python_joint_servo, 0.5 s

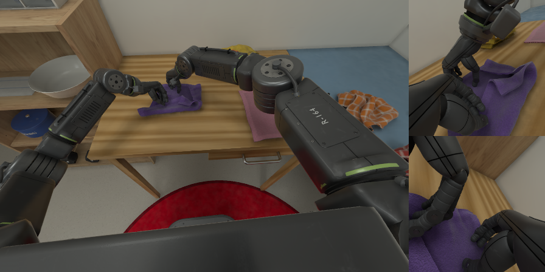R joints 86 0 -108 45 96 -35 6, 676 66 795, 4 3 -100, 77 64 5, 26, tips 13 20 104, 18 59 105, 3 59 105, -11 59 102, -23 60 91. L joints 49 35 -45 87 72 -61 12, 588 107 811, -15 -38 -91, -88 47 -5, 5, tips 13 -31 104, 17 -48 105, 3 -48 105, -11 -49 102, -23 -51 92. Torso joints 604. Base. Head -6 57. Camera 123 -6 1264, 54 -5 -84, -10 -100 0
right.servo_j([1.508, 0.008, -1.885, 0.781, 1.679, -0.614, 0.109])
right.gripper.move(0.026)
right.move_thumb(0.013, 0.020, 0.104)
right.move_index(0.018, 0.059, 0.105)
right.move_middle(0.003, 0.059, 0.105)
right.move_ring(-0.011, 0.059, 0.102)
right.move_little(-0.023, 0.060, 0.091)
left.servo_j([0.851, 0.616, -0.784, 1.522, 1.262, -1.062, 0.205])
left.gripper.move(0.005)
left.move_thumb(0.013, -0.031, 0.104)
left.move_index(0.017, -0.048, 0.105)
left.move_middle(0.003, -0.048, 0.105)
left.move_ring(-0.011, -0.049, 0.102)
left.move_little(-0.023, -0.051, 0.092)
torso.move(0.604)
base.move(0.000, 0.000, 0.000)
head.move(-0.100, 1.000)

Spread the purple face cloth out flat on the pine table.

right.servo_j([1.505, 0.010, -1.888, 0.786, 1.673, -0.607, 0.116])
right.gripper.move(0.005)
right.move_thumb(0.014, 0.033, 0.102)
right.move_index(0.018, 0.050, 0.103)
right.move_middle(0.003, 0.055, 0.105)
right.move_ring(-0.011, 0.052, 0.102)
right.move_little(-0.023, 0.054, 0.091)
left.servo_j([0.850, 0.616, -0.784, 1.524, 1.260, -1.061, 0.206])
left.move_thumb(0.013, -0.030, 0.104)
left.move_little(-0.023, -0.052, 0.092)
head.move(-0.100, 0.998)
